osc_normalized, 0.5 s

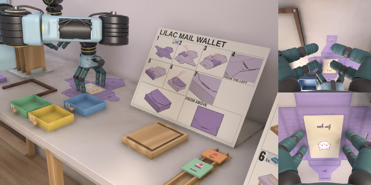R 410 -130 18, 0 0 -100, -100 6 0, 78, tips 19 -48 131, 19 47 131, -19 47 131, -19 -47 131. L 391 52 133, 0 1 -100, 100 -5 0, 20, tips 19 18 109, 19 -18 109, -19 -18 109, -19 18 109. Base. Camera -409 -1157 521, 68 63 -38, 68 -73 0

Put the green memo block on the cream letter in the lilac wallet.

[-0.026, -0.100, 0.278, 0.001, 0.002, -0.028, -0.42, 0.000, 0.000, 0.000, 0.000, 0.000, 0.000, 0.000, 0.000, 0.000, 0.000, 0.000, 0.000, 0.000, 0.000, 0.000, 0.000, 0.000, 0.000, 0.64, 0.000, 0.000, 0.000, 0.000, 0.000, 0.000, 0.000, 0.000, 0.000, 0.000, 0.000, 0.000, 0.000, 0.000, 0.000]
